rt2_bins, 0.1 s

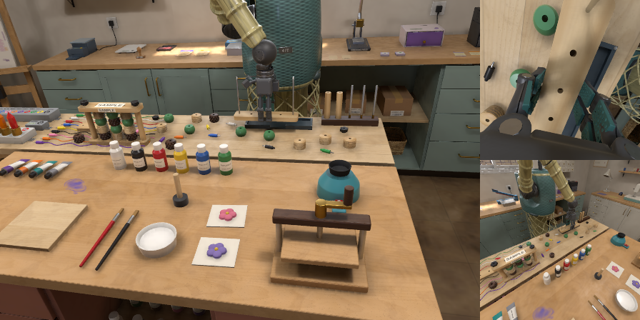R 585 -101 908, 1 -1 -100, -98 18 -1, 56. Base. Camera 1854 -112 1467, -86 -7 -51, -4 100 -7

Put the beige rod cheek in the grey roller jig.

0 119 140 126 129 128 130 150 128 128 128
